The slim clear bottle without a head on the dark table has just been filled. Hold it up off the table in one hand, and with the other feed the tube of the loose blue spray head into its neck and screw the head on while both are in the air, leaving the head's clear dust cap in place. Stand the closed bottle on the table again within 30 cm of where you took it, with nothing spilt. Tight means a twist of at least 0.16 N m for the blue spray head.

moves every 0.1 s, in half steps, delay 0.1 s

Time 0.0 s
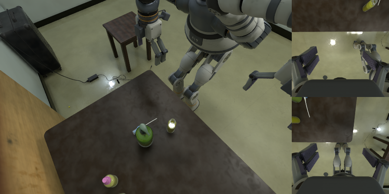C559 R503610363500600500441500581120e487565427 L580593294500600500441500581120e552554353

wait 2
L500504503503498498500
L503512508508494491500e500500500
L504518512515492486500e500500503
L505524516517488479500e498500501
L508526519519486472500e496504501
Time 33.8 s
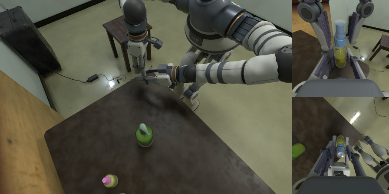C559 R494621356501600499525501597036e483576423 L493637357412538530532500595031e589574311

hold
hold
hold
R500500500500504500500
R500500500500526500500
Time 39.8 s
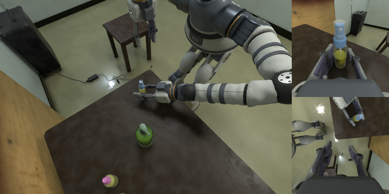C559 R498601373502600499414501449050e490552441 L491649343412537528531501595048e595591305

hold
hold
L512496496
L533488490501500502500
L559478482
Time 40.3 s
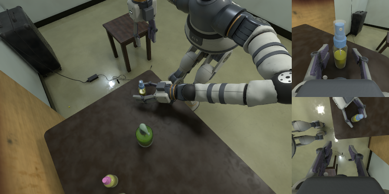C559 R498601373502600498414501449050e490552441 L492649342412538528531501595068e595590305

L578472477
L581460474
L570444479
L552442485
L535450493
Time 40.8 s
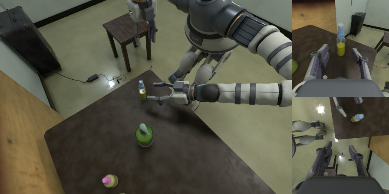C559 R499600373502600498414501449050e490552441 L508640337411537528530501595068e620592307

L520468497
L510486500
hold
hold
hold
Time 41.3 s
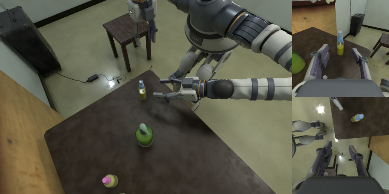C559 R499601373502600498414501449050e490552441 L514633335411537528531500595067e628591310

hold
hold
hold
hold
hold
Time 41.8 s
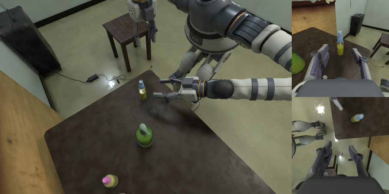C559 R499600373502600498414501449050e490552441 L514633335411537528531500595067e628591310

hold
hold
hold
hold
hold
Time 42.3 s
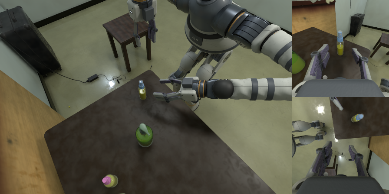C559 R499600373502600498414501449050e490552441 L514633335411537528531500595067e628591310

done
